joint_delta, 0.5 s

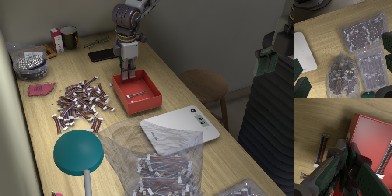R joints 87 57 -99 89 -92 78 -146, 612 -353 815, 1 -1 -100, 2 100 -1, 2. L joints 118 55 -95 110 111 -101 56, 487 220 1104, 0 0 -100, 0 100 0, 112. Torso joints 269. Camera 960 575 1496, -33 -71 -63, -91 41 1

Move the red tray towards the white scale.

R492494499508496492514498
